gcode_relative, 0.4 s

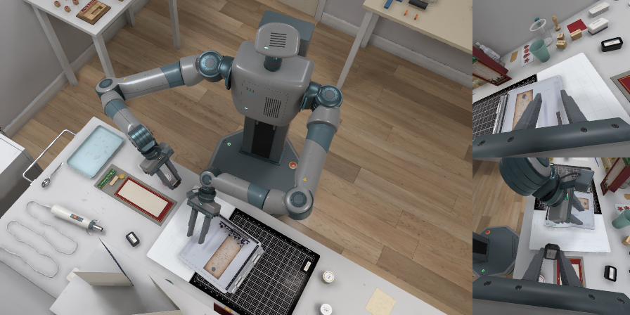R 524 -231 146, 14 48 -86, 96 -28 0, 35. L 678 -79 66, 71 2 -70, -27 -91 -30, 50. Base. Camera 1116 172 1676, -45 -12 -88, -34 94 4

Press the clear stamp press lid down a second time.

T1 G91 G1 X-0.2 Y0.6 Z0.3 A0.0 B0.0 C0.0 S25.8
T2 G91 G1 X-0.1 Y0.3 Z0.1 A0.0 B-0.3 C-0.1 S49.8
M100 (base) -0.2 0.1 0.0
